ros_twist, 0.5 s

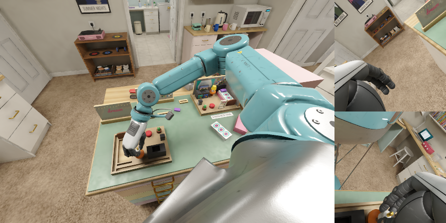R 353 -111 93, 3 1 -100, -26 97 1, 8, tips 15 33 124, 24 55 125, 7 57 126. L 418 299 196, 0 -1 -100, -94 35 -1, 60, tips 15 -9 125, 24 -84 125, 7 -84 125. Base. Head -42 47. Camera 124 -53 532, 51 -46 -73, -67 -74 0

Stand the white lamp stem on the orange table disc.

right_twist: {linear: {x: 0.000, y: 0.000, z: -0.012}, angular: {x: 0.00, y: 0.00, z: 0.00}}
right_gripper: {position: 0.000}
right_thumb: {thumb_x: 0.000, thumb_y: 0.000, thumb_z: 0.000}
right_index: {index_x: 0.000, index_y: 0.000, index_z: 0.000}
right_middle: {middle_x: 0.000, middle_y: 0.000, middle_z: 0.000}
left_twist: {linear: {x: 0.000, y: 0.000, z: 0.000}, angular: {x: 0.00, y: 0.00, z: 0.00}}
left_gripper: {position: 0.059}
left_thumb: {thumb_x: 0.000, thumb_y: 0.000, thumb_z: 0.000}
left_index: {index_x: 0.000, index_y: 0.000, index_z: 0.000}
left_middle: {middle_x: 0.000, middle_y: 0.000, middle_z: 0.000}
cmd_vel: {linear: {x: 0.000, y: 0.000}, angular: {z: 0.000}}
head: {pan: 0.00, tilt: 0.00}
